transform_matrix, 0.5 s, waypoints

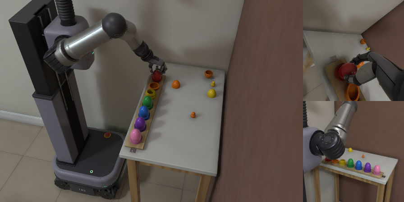R 413 128 878, -1 -1 -100, 94 34 -1, 33, tips 12 17 104, 20 62 105, 6 63 105, -8 36 47. Base. Camera 646 -999 1796, -16 70 -70, 97 23 0
matrix: -0.338 0.941 -0.011 0.413 0.941 0.338 -0.005 0.128 -0.001 -0.012 -1.000 0.878; gripper: 0.033; thumb: 0.012 0.017 0.104; index: 0.020 0.062 0.105; middle: 0.006 0.063 0.105; ring: -0.008 0.036 0.047
base: 0.000 0.000 0.000

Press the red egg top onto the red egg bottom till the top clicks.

matrix: -0.338 0.941 -0.003 0.413 0.941 0.338 -0.002 0.127 -0.001 -0.003 -1.000 0.865; gripper: 0.018; thumb: 0.014 0.045 0.095; index: 0.018 0.049 0.102; middle: 0.005 0.048 0.100; ring: -0.008 0.037 0.047
